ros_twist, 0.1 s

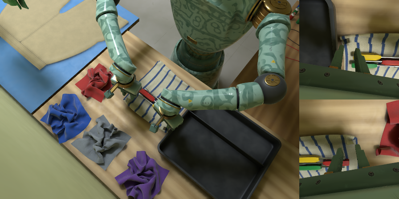R 588 -23 51, -1 2 -100, 18 -98 -2, 30. L 581 173 56, 0 1 -100, -19 -98 -1, 26. Base. Camera 856 304 933, -32 -26 -91, -65 76 1

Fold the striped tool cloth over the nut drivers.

right_twist: {linear: {x: 0.003, y: 0.005, z: -0.014}, angular: {x: -0.09, y: 0.01, z: -0.57}}
right_gripper: {position: 0.030}
left_twist: {linear: {x: 0.003, y: -0.003, z: -0.017}, angular: {x: 0.01, y: 0.04, z: 0.56}}
left_gripper: {position: 0.026}
cmd_vel: {linear: {x: 0.000, y: 0.000}, angular: {z: 0.00}}
